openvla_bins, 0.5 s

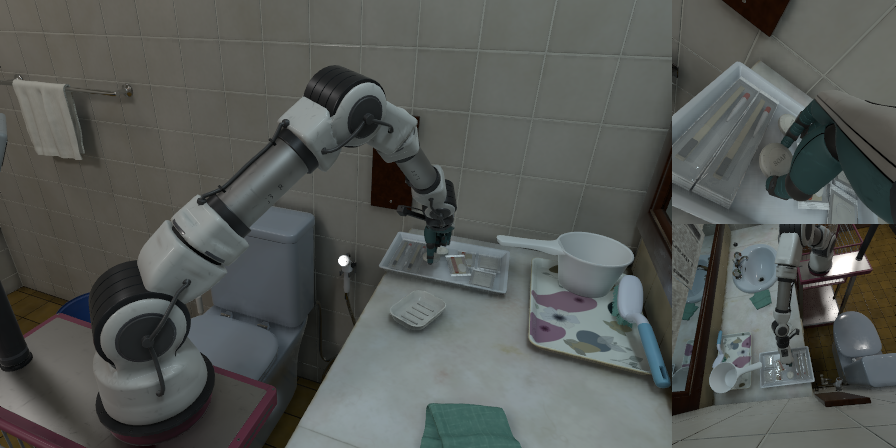R 252 79 1156, 0 89 45, 39 -42 82, 23, tips 15 21 124, 16 74 125, 6 44 68, -10 40 61. Camera 1439, 0 -89 -45

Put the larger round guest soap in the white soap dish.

97 155 42 128 151 139 21 128 128 128 128 128 128 128 128 124 128 129 126
